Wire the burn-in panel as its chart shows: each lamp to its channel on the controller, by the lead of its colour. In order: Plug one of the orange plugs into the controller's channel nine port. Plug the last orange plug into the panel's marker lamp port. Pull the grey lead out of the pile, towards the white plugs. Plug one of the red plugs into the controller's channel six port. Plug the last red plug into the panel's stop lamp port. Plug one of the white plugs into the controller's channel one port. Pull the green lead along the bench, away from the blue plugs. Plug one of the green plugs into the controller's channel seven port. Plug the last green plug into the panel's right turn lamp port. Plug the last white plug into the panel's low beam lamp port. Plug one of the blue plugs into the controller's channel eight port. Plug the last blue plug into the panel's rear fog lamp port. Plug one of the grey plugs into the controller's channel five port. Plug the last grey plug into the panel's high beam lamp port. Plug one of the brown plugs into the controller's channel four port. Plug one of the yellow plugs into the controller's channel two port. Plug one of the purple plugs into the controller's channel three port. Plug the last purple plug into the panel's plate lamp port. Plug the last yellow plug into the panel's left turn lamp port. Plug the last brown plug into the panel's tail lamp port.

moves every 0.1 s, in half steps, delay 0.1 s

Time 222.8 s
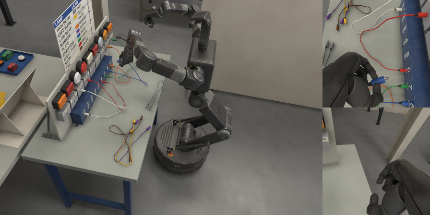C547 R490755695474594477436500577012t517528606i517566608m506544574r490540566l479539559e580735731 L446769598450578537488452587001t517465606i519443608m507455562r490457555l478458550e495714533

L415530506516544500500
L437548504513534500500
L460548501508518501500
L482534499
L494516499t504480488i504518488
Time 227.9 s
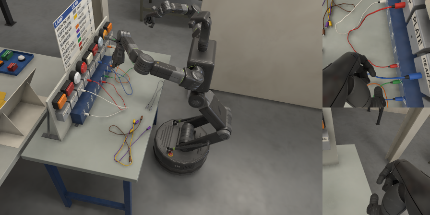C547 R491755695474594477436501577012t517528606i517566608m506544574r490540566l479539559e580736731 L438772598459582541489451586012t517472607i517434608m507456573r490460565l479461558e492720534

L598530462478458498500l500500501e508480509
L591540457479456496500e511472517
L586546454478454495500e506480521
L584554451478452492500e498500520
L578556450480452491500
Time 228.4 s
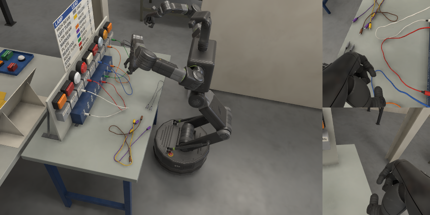C547 R490755695474594477436501577012t517528606i517566608m506544574r490540566l479539559e580735731 L462781587451587507456468584012t517472607i517434608m507456574r490460566l479461560e495714535

L577560449481452489500
L577558449481454489500
L575558450484456487500
L575560450486456486500
L572562450489458486500
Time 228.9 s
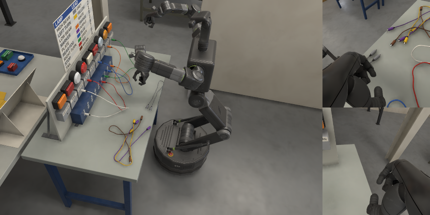C547 R490755695474594477436501577012t517528606i517566608m506544574r490540566l479539559e580735731 L482796574462589474424486563012t517472607i517434608m507456574r490460566l479461560e492720536

L569562452493460488500
L565560456494464489500
L557556462495470491500e492548465
L543544471497480493500e496538475
L529532479499490496500e497526484
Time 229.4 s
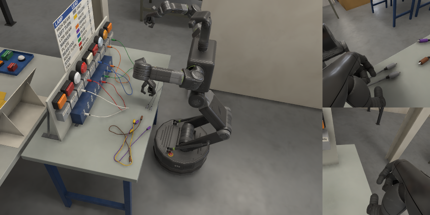C547 R490755695474594477436500577012t517528606i517566608m506544574r490540566l479539559e580735731 L499811562482589458406498535012t517472607i517434608m507456574r490460566l479461560e490731528

L514516489
hold
hold
L502498499
hold
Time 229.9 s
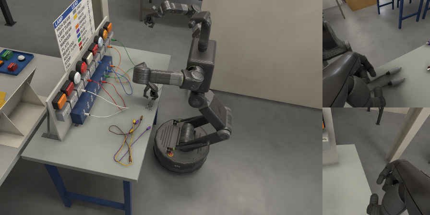C547 R490755695474594477436500577012t517528606i517566608m506544574r490540566l479539559e580736731 L503816559486589457405500531012t517472607i517434608m507456574r490460566l479461560e489735526

L497502490500500497500
L490508475499502493500
L485518458497504490500
L481526451496504485500
L482530455494504487500
L487528472
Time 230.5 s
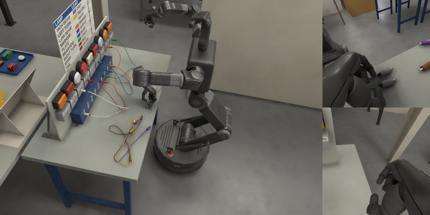C547 R490755695474594477436500577012t517528606i517566608m506544574r490540566l479539559e580736731 L501819552491589455406507533012t517472607i517434608m507456574r490460566l479461560e490738522

L493520488
L492510499500500500500
L490504503503500503500
L488504504503500507500
L488506502506500513500
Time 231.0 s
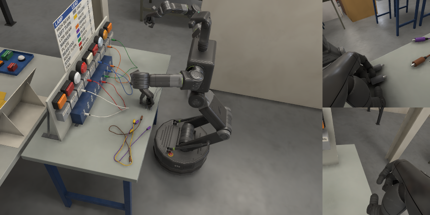C547 R490755695474594477436501577012t517528606i517566608m506544574r490540566l479539559e580736731 L498824549493589454406510533012t517472607i517434608m507456574r490460566l479461560e489741522

L488510502504500515500
L493510501504500512500
hold
hold
hold
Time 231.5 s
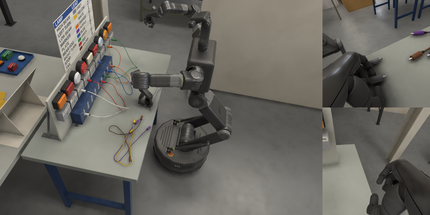C547 R491755695474594477436500577012t517528606i517566608m506544574r490540566l479539559e580736731 L495826550485589457406501534011t518471606i517434608m507457574r490460566l479461560e489741521

hold
Lm499500501
hold
hold
hold
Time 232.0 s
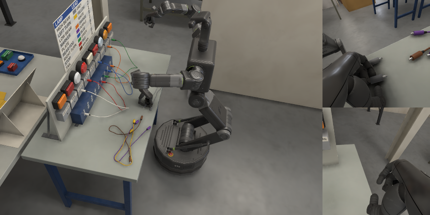C547 R491755695474594477436500577012t517528606i517566608m506544574r490540566l479539559e580736731 L495826550485589457406500534011t518471606i518434608m506457574r490460566l479461560e489741521

Lt499501500
hold
Lt499501501
Lt499501501
Li500501500
L503502497500504500500t500496500i501505500
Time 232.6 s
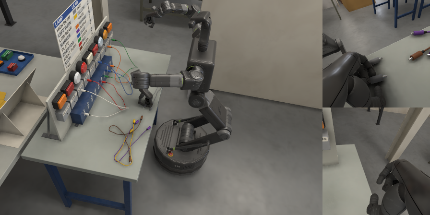C547 R491755695474594477436500577012t517528606i517566608m506544574r490540566l479539559e580736731 L495826550485589457406501534011t518472606i518434608m506457575r490460566l479461560e489741521

L506502498500510500500
L506502498500510500500t500496500i501505500
Lt499497500i500505500m501500500
L503500497i499500500
Lt499498500
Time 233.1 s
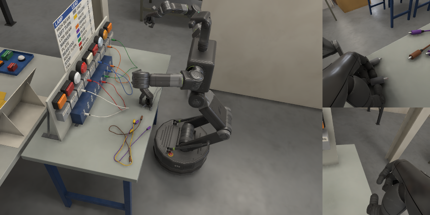C547 R491755695474594477436501577012t517528606i517566608m506544574r490540566l479539559e580736731 L495826550483589458408500538004t518468606i519440608m506457575r490460566l479461560e489740522

Lt500497498i501505497m500500499l500500499
Lt501490494i503513493m500500497r500500497l500500498
Lt502485491i504518490l501500497
Lt501489494i501512494m500500497r500500497l501499497
Lt501494497i500507497m500500497r500500497
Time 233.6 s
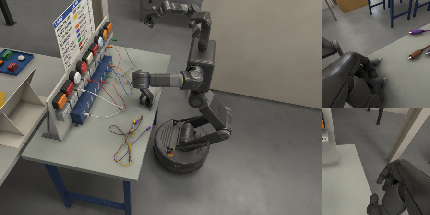C547 R490755695474594477436501577012t517528606i517566608m506544574r490540566l479539559e580736731 L496826550483589458408500538001t518466605i520443606m507457572r490460564l479461558e489740522

Li501506497m500500497r500500497l501499498
Lm500500497r500500497l500500498
Lt500494497m500500497r500500497l500500498
hold
Lm500500497r500499498l500499498
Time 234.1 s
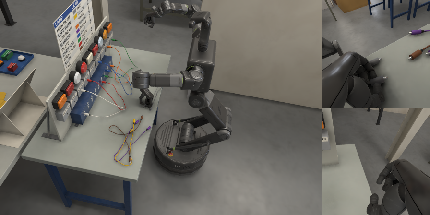C547 R490755695474594477436500577012t517528606i517566608m506544574r490540566l479539559e580736731 L496826550483589458408500538001t518466605i518442607m507457567r490460559l479460554e489740522

hold
L500490500
L500476500m500499498r500499499l500499499
L498452504501506502500
Re500498500 L496428508501514502500e508448501
L487408513501528504500r499499499
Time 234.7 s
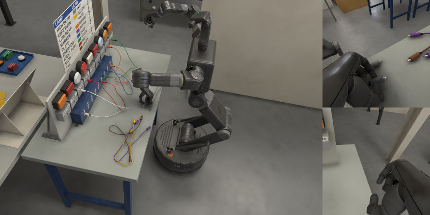C547 R490755695474594477436501577012t517528606i517566608m506544574r490540566l479539559e580736731 L495821551482589459408500540002t518466605i518442607m507456563r490459557l478458551e490738521

L475400520502538506500
L454406526505546506500i501508496m500499500r500498499
L434418533505552506500t500492496i502510495
L418440535505554506500t500490494i502511493
L406458537505556506500t501488493i503513492
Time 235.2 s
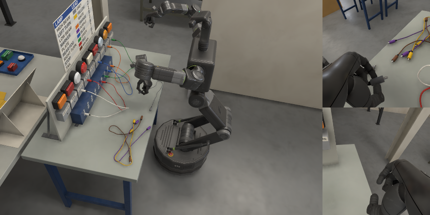C547 R491755695474594477436501577012t517528606i517566608m506544574r490540566l479539559e580735731 L486798558466589471427494568002t518466605i518442607m507455563r490457556l478458551e493722524

L398478536507556505500t501486492i503515491e501488517
L394494534507556505500t502484491i504516490e500494513
L393514529509556505500
L398532526509556505500t502482490i504518489
L403552516508554504500
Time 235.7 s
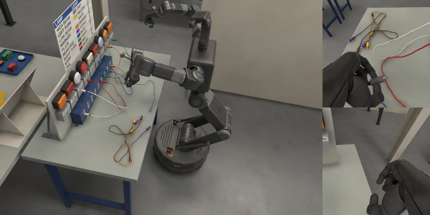C547 R490755695474594477436501577012t517528606i517566608m506544574r490540566l479539559e579736731 L459794568454589496468487594001t518465605i519443607m507455563r490457556l478458551e493720527

L411568510508552504500
L417572508508548501500
L424570507508540501500
L440556505506528501500
L457542504504514502500
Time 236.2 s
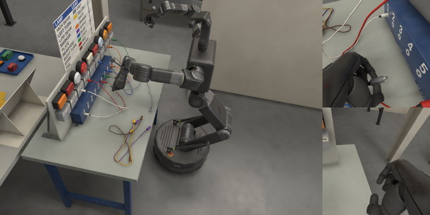C547 R490755695474594477436500577012t517528606i517566608m506544574r490540566l479539559e579736731 L436809574458588521510481598001t518465605i519443607m507455563r490457556l478458551e490731525

L476524502
L492510499
Lt501486493i503514492m500500499l500500499
Lt501491496i502510495r499500499l500499499
Lt501492497i502509496
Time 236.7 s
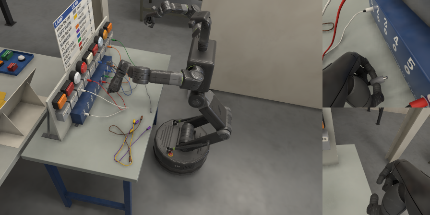C547 R490755695474594477436501577012t517528606i517566608m506544574r490540566l479539559e580736731 L430815575459587525516480597002t518465605i519443607m507455563r490457556l478458551e489735527

hold
Ll500501500
hold
hold
L493500501499496496500
